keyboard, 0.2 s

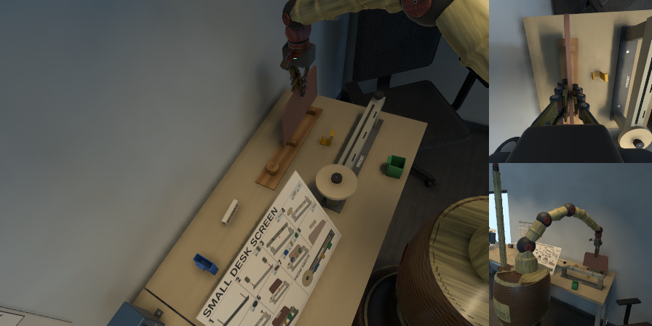R 68 722 811, 0 100 0, 85 0 -53, 8. Base. Camera 929, -14 80 58, 98 18 0

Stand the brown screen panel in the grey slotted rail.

> d25 r41 s22 x8
